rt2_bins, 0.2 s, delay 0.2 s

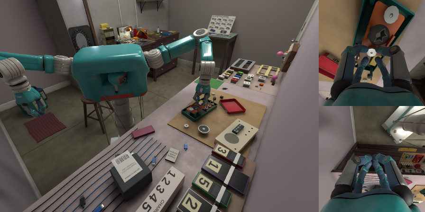R 369 -318 177, 0 1 -100, 3 100 1, 5, tips 0 -9 124, 9 0 124, 0 9 123, -9 0 123. L 315 504 78, 0 0 -100, 12 -99 0, 27, tips 0 20 122, 20 0 123, 0 -21 123, -20 0 123. Base. Camera 984 138 598, -79 13 -60, 18 98 -2

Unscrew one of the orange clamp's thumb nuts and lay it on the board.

0 128 128 128 128 128 128 247 128 128 128 128 128 128 128 128 128 128 128 128 128 128 128 128 128 128 191 128 129 128 128 128 128 128 128 128 128 128 128 128 128 128
